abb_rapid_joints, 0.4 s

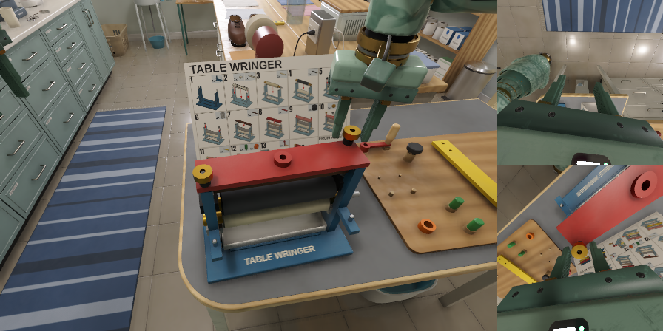R joints 129 27 -108 91 -97 103 -148, 521 -123 252, 1 0 -100, 9 100 0, 36. L joints 140 64 -117 83 -120 127 -116, 496 463 286, 0 1 -100, 100 5 0, 54. Torso joints 262. Base. Head 7 45. Camera 179 10 499, 70 8 -71, 12 -99 0
T_ROB_R: MoveAbsJ [128.9,26.8,-107.9,90.7,-97.5,103.0,-147.8], vmax, fine, tool0;
T_ROB_R: g_MoveTo 35.6;
T_ROB_L: MoveAbsJ [140.4,64.2,-117.0,82.7,-120.5,127.0,-116.4], vmax, fine, tool0;
T_ROB_L: g_MoveTo 53.7;
Set_torso [262.3];
Set_base [0.0,0.0,0.0];
Set_head [6.7,45.3];

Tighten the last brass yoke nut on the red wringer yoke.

T_ROB_R: MoveAbsJ [128.6,26.8,-107.4,90.7,-98.1,103.6,-131.4], vmax, fine, tool0;
T_ROB_R: g_MoveTo 27.9;
T_ROB_L: MoveAbsJ [140.4,64.3,-117.0,82.6,-120.5,126.9,-116.4], vmax, fine, tool0;
Set_head [6.8,45.3];
